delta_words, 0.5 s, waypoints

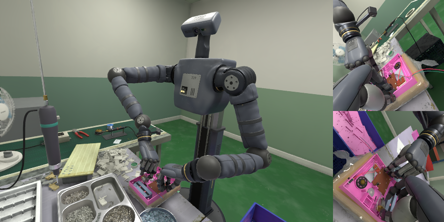R -62 429 548, -28 94 -22, 71 5 -70, 13, tips 15 29 124, 15 68 125, 6 45 63, -10 43 56, -22 42 51. L 31 442 501, -28 96 7, 67 25 -70, 0, tips 15 -38 125, 21 -51 126, 4 -52 126, -13 -47 121, -28 -49 109. Camera 497, 2 26 97, 100 -6 0

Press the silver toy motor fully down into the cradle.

R left 2 up 8 away 2 tipnear 3 cw 13 tipright 11 open 1t500498500i500499500m500499509r500498506l500498505 L right 0t501490497i500503499m500503499r500499501l500500500
